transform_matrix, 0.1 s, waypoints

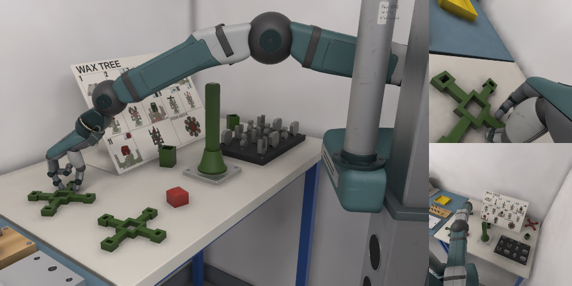R 73 775 816, 2 0 -100, 1 100 0, 9, tips 15 30 124, 16 64 125, 6 44 74. Base. Camera -727 365 1220, 94 8 -34, 9 -100 1
matrix: -1.000 0.009 0.019 0.073 0.009 1.000 -0.002 0.775 -0.019 -0.002 -1.000 0.816; gripper: 0.009; thumb: 0.015 0.030 0.124; index: 0.016 0.064 0.125; middle: 0.006 0.044 0.074
base: 0.000 0.000 0.000

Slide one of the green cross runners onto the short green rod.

matrix: -1.000 0.017 0.013 0.072 0.017 1.000 0.006 0.774 -0.013 0.006 -1.000 0.816; index: 0.015 0.064 0.125
base: 0.000 0.000 -0.001
